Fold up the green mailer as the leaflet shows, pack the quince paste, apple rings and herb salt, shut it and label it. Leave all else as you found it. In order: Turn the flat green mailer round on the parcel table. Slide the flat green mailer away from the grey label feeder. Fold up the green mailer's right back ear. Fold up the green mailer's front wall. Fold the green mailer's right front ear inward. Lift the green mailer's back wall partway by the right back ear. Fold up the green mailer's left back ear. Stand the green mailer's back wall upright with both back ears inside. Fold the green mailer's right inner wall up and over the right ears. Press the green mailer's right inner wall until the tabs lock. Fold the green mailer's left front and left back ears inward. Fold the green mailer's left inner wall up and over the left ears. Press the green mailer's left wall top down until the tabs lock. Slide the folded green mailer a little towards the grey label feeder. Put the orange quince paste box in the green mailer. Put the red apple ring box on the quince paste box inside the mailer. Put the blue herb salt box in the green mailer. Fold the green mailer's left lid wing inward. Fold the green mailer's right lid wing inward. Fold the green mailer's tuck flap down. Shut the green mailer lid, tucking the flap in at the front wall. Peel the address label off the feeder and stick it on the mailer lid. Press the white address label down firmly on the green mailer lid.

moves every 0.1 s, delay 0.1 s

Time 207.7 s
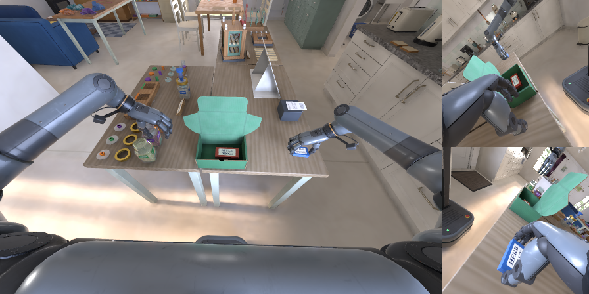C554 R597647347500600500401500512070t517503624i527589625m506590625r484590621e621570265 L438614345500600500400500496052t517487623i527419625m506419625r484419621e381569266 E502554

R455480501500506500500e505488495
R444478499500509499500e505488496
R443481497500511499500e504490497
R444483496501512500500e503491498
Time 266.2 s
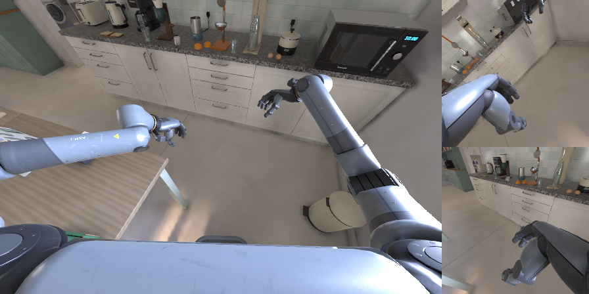C554 R552613384443581484490513599062t517507623i527586625m506587624r484586621e598592281 L453626350500600500449500414042t517482624i526424625m506424625r485424621e379552268 E502554

B566503551
B567503550
R499500500 B566503551
B565503551
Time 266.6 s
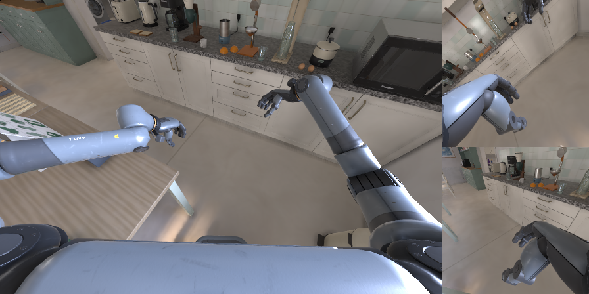C554 R552613383443581484490513599062t517507623i527586625m506587624r484586621e598592280 L453626349500600500449500414042t517482624i526424625m506424625r485424621e379552267 E502554

B562503548
B558503545
B553502541
B548502536
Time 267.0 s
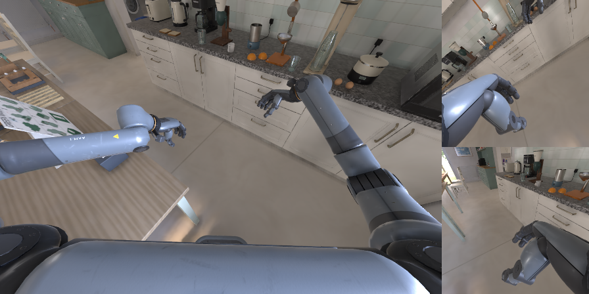C554 R552614383443581483490513599062t517507623i527586625m506587624r484586621e597592284 L453626349500600500449500414042t517482624i526424625m506424625r485424621e378552268 E502554

B541502530
R501499498 B534501525
B525501517
R502498497 L501498498 B516501511
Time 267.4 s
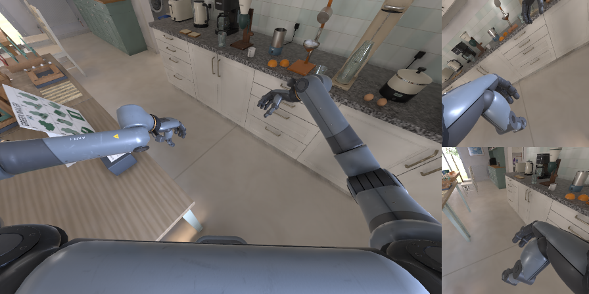C554 R552614383444581483490513599062t517507623i527586625m506587624r484586621e598592281 L453626349500600500449500414042t517482624i526424625m506424625r485424621e379552267 E502554

B507501507
hold
hold
hold
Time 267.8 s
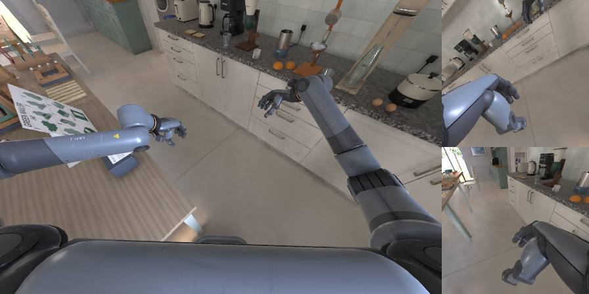C554 R552614383443581483490513599062t517507623i527586625m506587624r484586621e598592280 L453626349500600500449500414042t517482624i526424625m506424625r485424621e379552267 E502554

hold
L500501501
hold
hold
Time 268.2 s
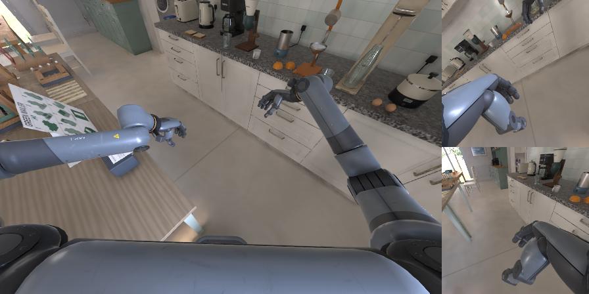C554 R552614383443581484490513599062t517507623i527586625m506587624r484586621e598592280 L453626349500600500449500414042t517482624i526424625m506424625r485424621e379552267 E502554

hold
hold
E501500
E513499
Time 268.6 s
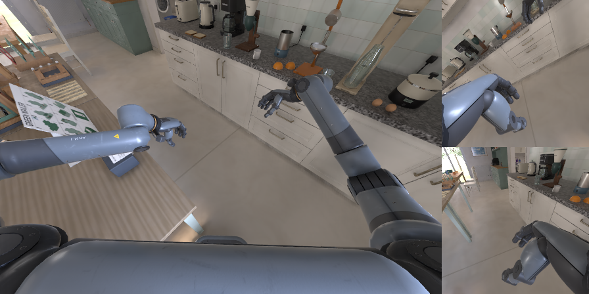C554 R552613383443581484490513599062t517507623i527586625m506587624r484586621e598592280 L454626349500600500449500414042t517482624i526424625m506424625r485424621e379552268 E502554

E539498
E573496
E604493
E627492
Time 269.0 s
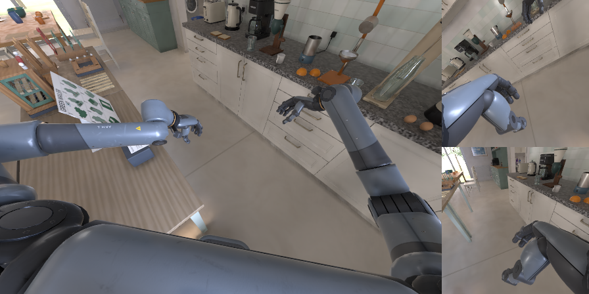C553 R580614371441581495508513599062t517507623i527586625m506587624r484586621e606592261 L477626356500600500433500425042t517482624i526424625m506424625r485424621e388552290 E512553

E635491
E629492
E608493
E574495
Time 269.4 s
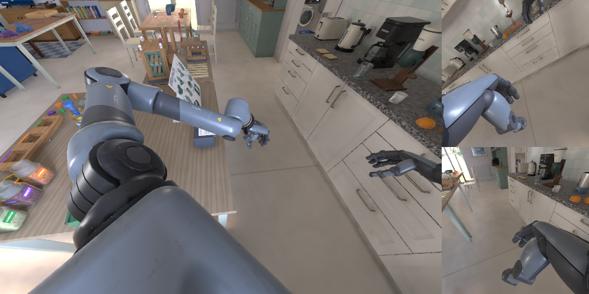C551 R647615299449581529564513576062t517507623i527586625m506587624r484586621e605593194 L554627347500600500403500478042t517482624i526424625m506424625r485424621e444553344 E548551

hold
hold
hold
hold
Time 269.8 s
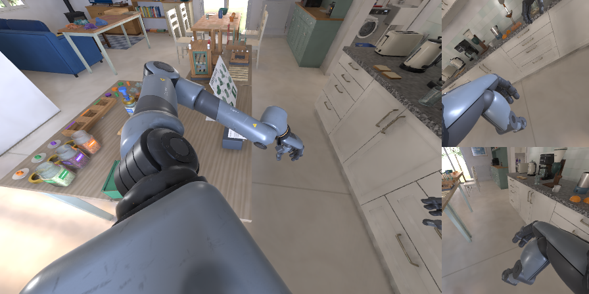C550 R655615278454581536574513566062t517507623i527586625m506587624r484586621e599593180 L570627338500600500400500491042t517482624i526424625m506424625r485424621e460553350 E556551

hold
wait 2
R485501500499495496500t500502500i500499500r500496500 L498511514509505493500t500499500i500501500m500501500r500501500
R471502500497491492500t500509500i500496500m500498500r501494500 L495521528517509486500m500501500r500502500
R467502501497490490500t500504500i500497500r500499500 L491523530518503484500t500495500i500503500
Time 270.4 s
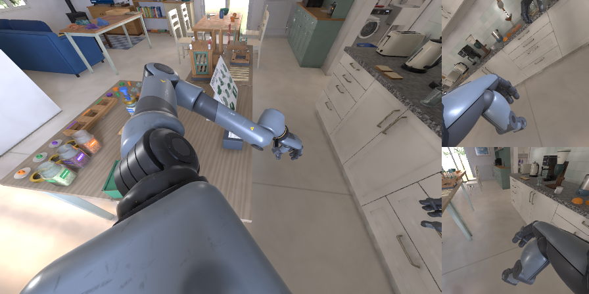C550 R651615278455583533571511569061t517508623i527585625m506586624r484584621e598594179 L569630342507599509400507496041t517482624i526425625m506425625r485424621e458554350 E556551

R470501501497491491500t500505500i500495500m500495500r500496500 L490520527514495483500t500499500i500501500
R471503501497491492500t500504500i500495500m500491500r500495500 L492519525511488482500t500498500i500501500m500501500r500501500
R470503500497490492500i500495500m500495500 L493517524510482482500t500501500
R467504500497489491500t500508500i500495500m500493500r500495500 L492516524509476483500t500499500i500501500m500502500r500501500
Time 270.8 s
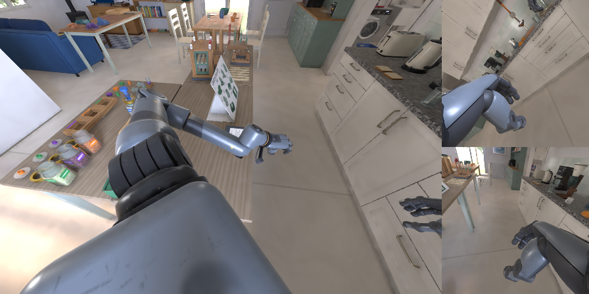C550 R637617278464591522560505580046t517516623i526579625m506578625r485578621e595597173 L567639356530590533407536488037t517480624i526426625m506426625r485426621e445577341 E556551

R465503500497489490500t500503500i500495500m500495500r500495500 L491513523507473485500
R464503500497489490500t500507500i499491500m500491500r500494500 L491511520506471486500t500498500i500501500m500501500r500501500e499555461
R464503500496489490500t500503500i500495500m500495500r501494500 L492509517506471487500t500499500
R465504501496489490500t500507500i499493500m500492500r501494500 L494508515506471489500i500501500m500501500r500501500
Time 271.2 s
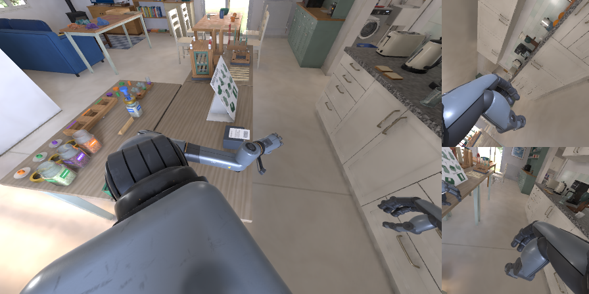C550 R621618278476596512547500588032t517522624i526570625m506570625r485571621e593598169 L563643365530579554428556458035t517478624i526427625m506427625r485427621e444600325 E556551

R466504501497489491500t500509500m500495500r501494500 L495507514506470490500
R466504501497489491500t500511500i499491500m500491500r501494500 L495506514506470491500e530531476
R465503500497489490500t500506500i500495500m500495500r501494500 L495505513506470491500e535526480
R465503500497489490500t500504500i499495500m500495500r501494500 L495505511506470492500r500501500e540522481
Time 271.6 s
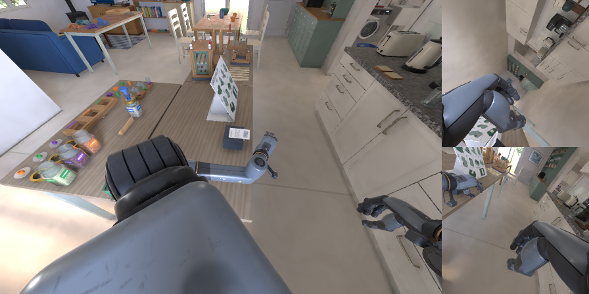C550 R609620278487599505534499594015t517531624i525563625m506563625r486565621e591598168 L560646371516571568455567441034t517478624i526428625m506428624r485428621e452611316 E556551

R464504501496489490500t500504500i499495500m500495500r501494499 L495504510506470493500
R471503501497491492500i499495500m500495500r501494499 L495503510505470494500t500499500i500501500m500501500
R486501500t500504500i499494500m500495500r501494500 L495503510505470494500
R497500500500498500500t500505500i499494500m500495500 L496503510506469495500
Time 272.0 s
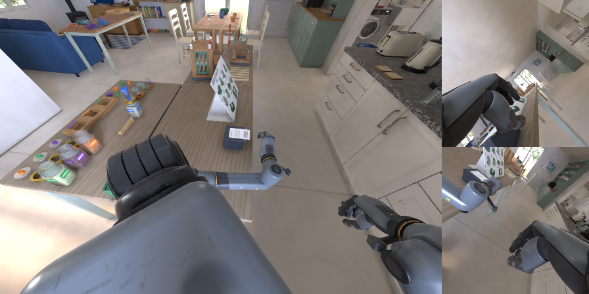C550 R596622278500600500520500598004t517536624i524557625m506556625r487556621e591599168 L557647376487564576495576435033t517478624i526429625m506429624r485429621e475620307 E556551

Ri499494500m500495500r500495500 L496502510506469495500
Rt500505500 L496501510506470496500
R500500500t501509497i499493497m500497498 L495501509506470496500
Rt502521491i499487494m500494497 L496501507505475497500
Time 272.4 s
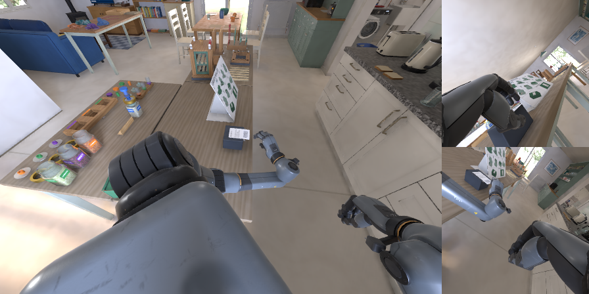C550 R596622278500600500519500598000t517541624i524552625m506551624r487551621e591599168 L553648380458558570528581449032t517478624i526429625m506429624r485429621e500617305 E556551

Rt503523490i499486494m500493497 L498500503
Rt503518492i499488495m500495498 L499500500500497500500
Rt502509496i499493497m500497499 L498500500
Rt501501499i500498499m500500501
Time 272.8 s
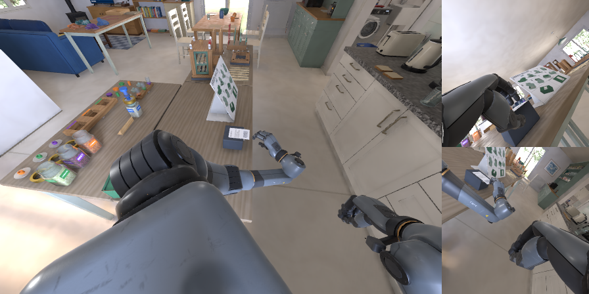C550 R596622278500600500519500598000t516543623i524552625m506550624r487551621e591599168 L553648381451557566534582454032t517478624i526429625m506429624r485429621e507614305 E556551

Rt500500499m500501500
Ri500498499
Rm500500499
Rm500499500 L500500501
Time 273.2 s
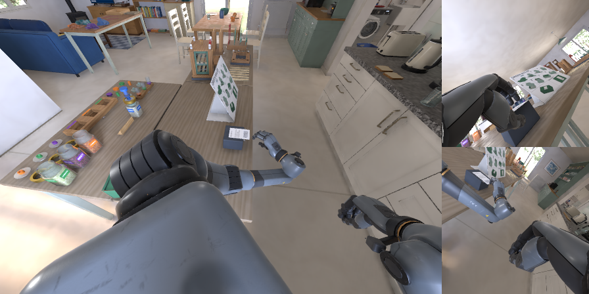C550 R596622278500600500519500598000t516541622i524552625m506551624r487551621e591599167 L553648381451557566534582454032t517478624i526429625m506429624r485429621e507614305 E556551

hold
hold
hold
L491502504
L481504509
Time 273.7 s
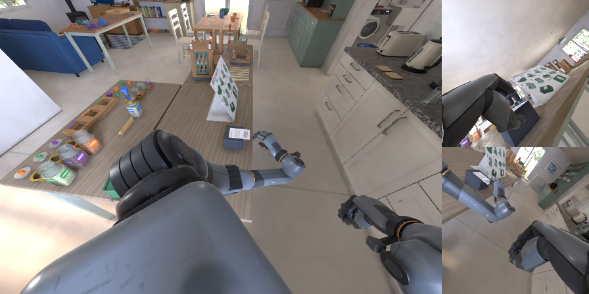C550 R596622278500600500519500598000t516541622i524552625m506550624r487551621e591599167 L553648381451557566534582454032t517478624i526429625m506429624r485429621e507613305 E556551

L477505511
L480503510
Rt501503500 L484502509
L486501508
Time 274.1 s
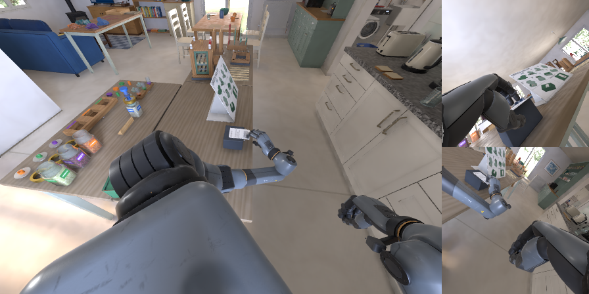C550 R596622278500600500519500598000t516541622i524552625m506550624r487551621e591599167 L545650385451557566534582454032t517478624i526429625m506429624r485429621e500616306 E556551

L487500508
L487500507
L492499505
hold
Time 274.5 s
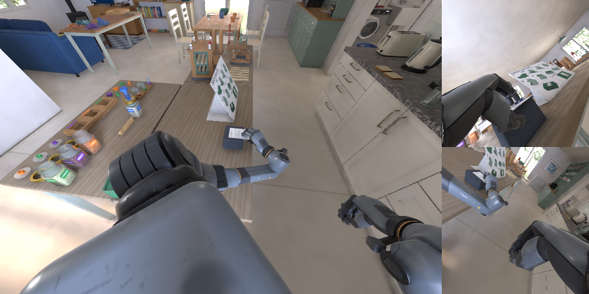C550 R596622278500600500519500598000t516541623i524552625m506550624r487551621e591599167 L539650389451557566534582454032t517478624i526429625m506429624r485429621e494617308 E556551

hold
Lt500497500i500503500m500503500r500503500
Lt500495500i500505500m500505500r500505500
Lt500495500i500505500m500505500
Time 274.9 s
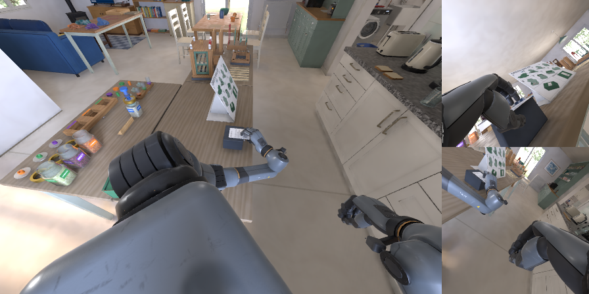C550 R596622278500600500519500598000t516541623i524552625m506550624r487551621e591599168 L538650389451557566534582454029t517476624i526431625m506431624r485430621e494617308 E556551

Lt500495500i500505500m500505500r500505500
Lt500496500i500505500m500505500r500505500
Lt500496500i500505500m500505500r500505500
Lt500495500i499505500m500505500r500505500
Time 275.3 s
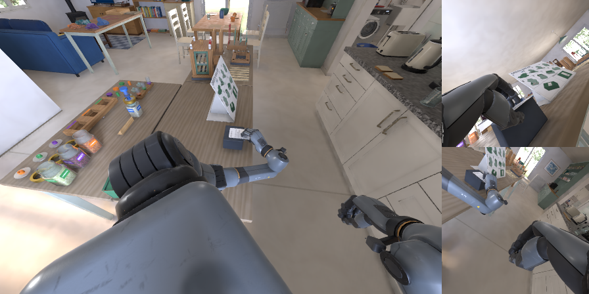C550 R596622278500600500519500598000t516541623i524552625m506550624r487551621e591599167 L538650389451557566534582454017t517470624i525437625m506437625r486437621e494617308 E556551

Lt499495500i499505500m500505500r500505500
Lt499495500i499506500m500501500r500505500
Lt500495500i499506500r500505500
Lt500495500i500501500r500505500
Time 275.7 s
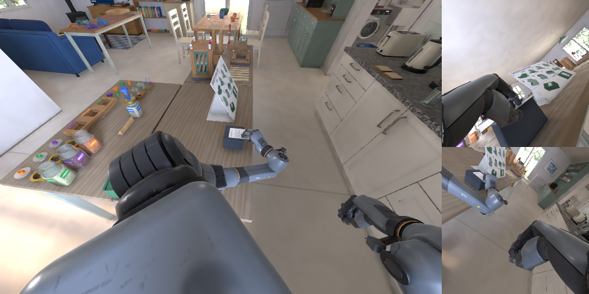C550 R596622278500600500519500598000t516541623i524552625m506550624r487551621e591599168 L538650389451557566534582454008t517465624i524442625m506440625r486442621e494617308 E556551

Lt500497499i500504499m500502500r500501500
Lt501493497i499507497m500503499r500503499
Lt501492497i499508497m500503499
Lt501491497i499509497m500504499
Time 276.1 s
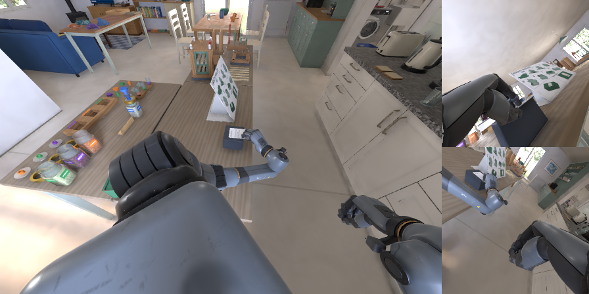C550 R596622278500600500519500598000t516541623i524552625m506550624r487551621e591599168 L538649389451557566534582454005t517463624i524443626m506441625r487443622e494617308 E556551

Li499510497m500504499r500504498
Lt500491497
Lt500490497i499511496m500504498
hold
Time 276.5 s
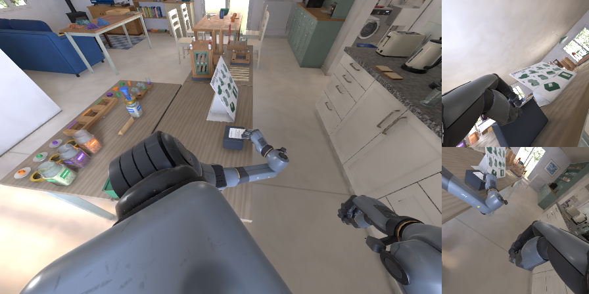C550 R596622278500600500519500598000t516541623i524552625m506550624r487551621e591599168 L538649389451557566534582454001t517461623i524444625m506442625r487444621e494617308 E556551

L500502500
L505495499
L511487498
L515481497
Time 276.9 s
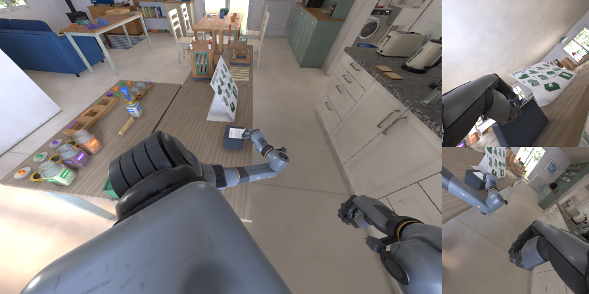C550 R596622278500600500519500598000t516541623i524552625m506550624r487551621e591599167 L539648389451557566534582454000t516459623i524445625m506445623r487446620e495617308 E556551

L515479497t502494498i500506498m500501500r500501500
L512478498t502496499i500503499r500499501
L509478499
L505478499
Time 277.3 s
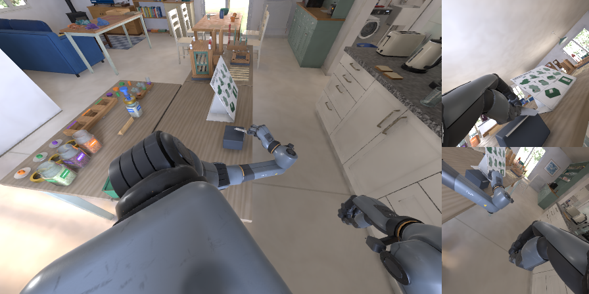C550 R595622278500600500519500598000t516541623i524552625m506550624r487551621e591599168 L545639388451557566534582454000t516459622i524448624m506444624r487446620e497616310 E556551

L504477499r500501500e500500499
L503476500e502502495
L503476499e503502494
L503476499e502500498
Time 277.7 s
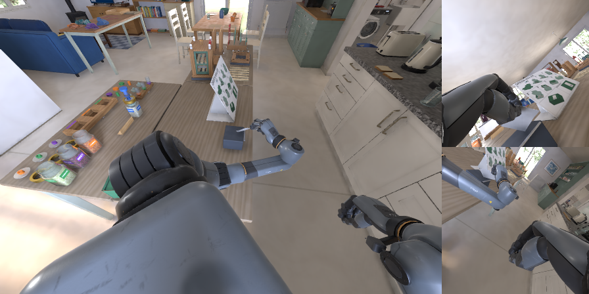C550 R596622278500600500519500598000t516541623i524552625m506550624r487551621e591599167 L547630388451558566534582454000t516459623i524448624m506444624r487447621e497616309 E556551

L503478500
L501486501
L500495500
hold
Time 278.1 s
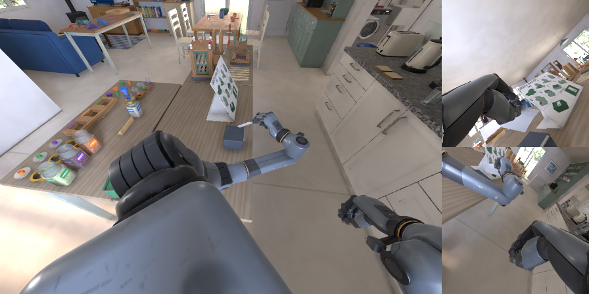C550 R596622278500600500519500598000t516541623i524552625m506550624r487551621e591599168 L548621388451558566534582454000t516459623i524448624m506444624r487447621e498615309 E556551

hold
L507495483501512500500
L514490466501524500500
L514488459500529500500
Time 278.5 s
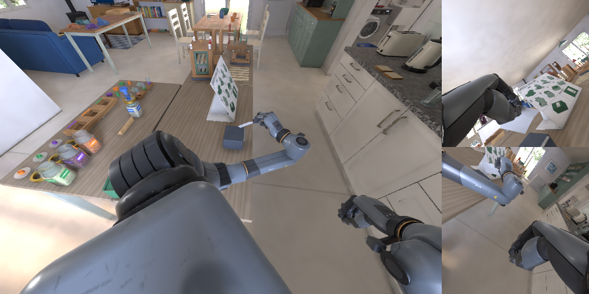C550 R595622278500600500519500598000t516541623i524552625m506550624r487551621e590599167 L550620383459557571528582450000t516459623i524448624m506444624r487447621e490619305 E556551

L512487462500529500500t502494498i500504498m500502499r500501500
L512488465500529500500t502493497i500505498
L512489469501528500500t503492497
L512489471501528500500i500506498m500503499r500501500
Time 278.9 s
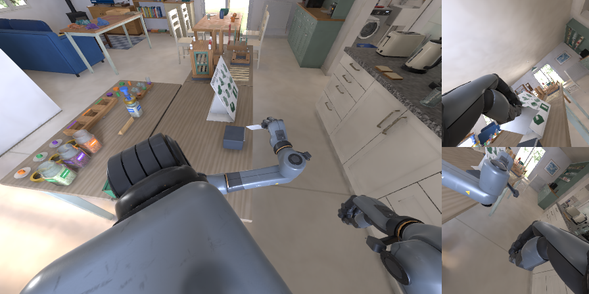C550 R596622278500600500519500598000t516541623i524552625m506550624r487551621e591599168 L557614367493558581505582442000t516458622i524448624m506445624r487448621e472622302 E556551

L511488472501529500500
L510487473500529500500e459488512
L509487475500528500500r500501500e461484516
L509487477500528500500
